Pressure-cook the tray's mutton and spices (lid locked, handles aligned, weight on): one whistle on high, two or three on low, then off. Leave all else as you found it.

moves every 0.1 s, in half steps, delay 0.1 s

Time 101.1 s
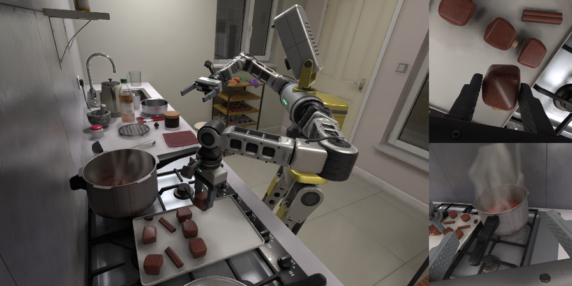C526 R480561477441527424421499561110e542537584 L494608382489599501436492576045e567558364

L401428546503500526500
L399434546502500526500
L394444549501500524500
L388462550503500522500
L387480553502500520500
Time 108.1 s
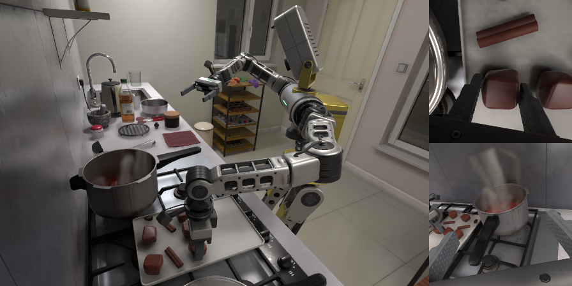C526 R480561477441527424421499561110e543537584 L496630353500600500478500597045e567564364

L498456500
L485428507497500505500e500480502
L467410517494500509500
L439414531489500515500
L420428539485500517500
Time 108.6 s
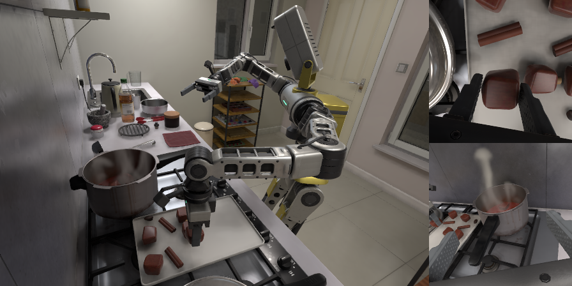C526 R480561477441527424421499561110e543537584 L491613355495600497478502597045e565559365

L409432544482500520500
L409432544482500522500
L409434544482500522500
L407438544482500522500
L404450549484500522500e442468545
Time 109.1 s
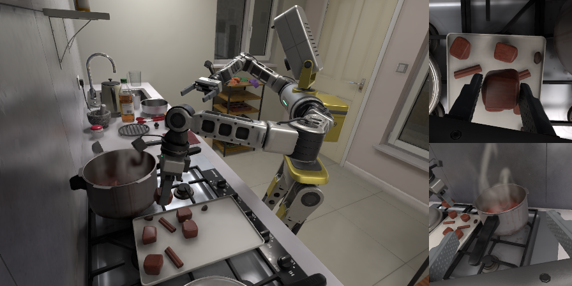C526 R480561477441527424421499561110e543537584 L467595368475595481476513596045e550552374

L401462552484500522500
L397476553484500522500
L395490553484500522500
L395502553484500520500
L399510552485500517500
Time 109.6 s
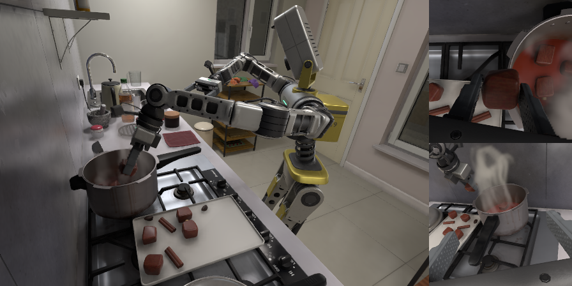C526 R480561477441527424421499561110e542537584 L439587383457584468472521594045e532549392

L421534541489500515500
L449558527492500512500
L475576509
L492584502
L500586500
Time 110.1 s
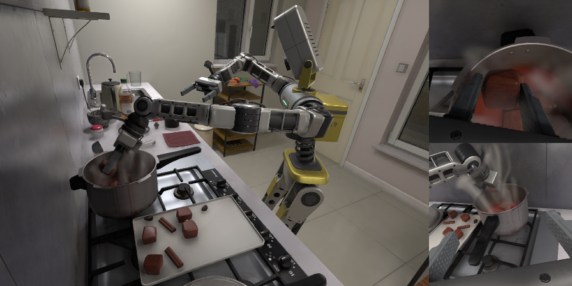C526 R480561477441527424421499561110e542537584 L424601392449577462470525592045e524558404

L502582500
L502568500
L500550500500500500516
L500526500
hold
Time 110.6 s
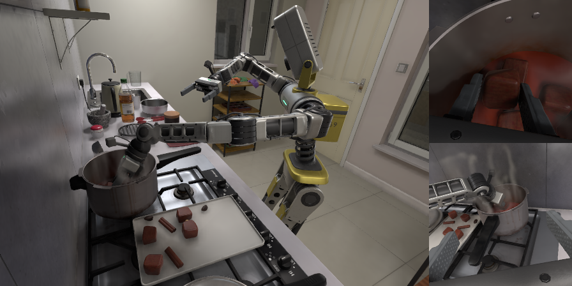C526 R480561477441527424421499561110e543537584 L424619392449577462470525592060e523565404

hold
hold
hold
hold
L500476500
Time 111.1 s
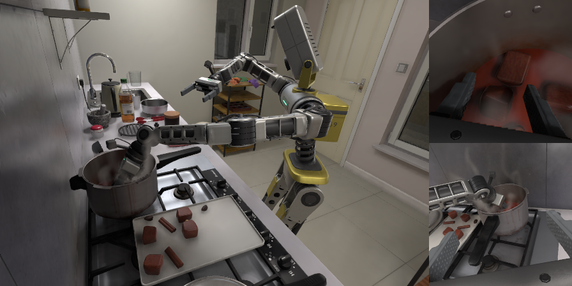C526 R480561477441527424421499561110e543537584 L424619392449577462470525592061e523565404

L500450500
L500416500
L504392499
L522386497499506496500
L544398495500514492500
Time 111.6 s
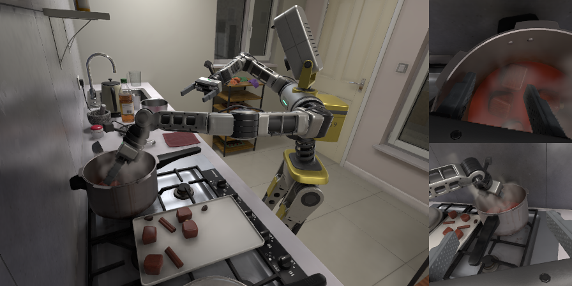C526 R480561477441527424421500561110e542537584 L425599391449577463471525592061e526554401

L575436488501522487500e563454421
L601478485500530482500
L617500483501534477500
L623506484501536477500
L616520488500542473500
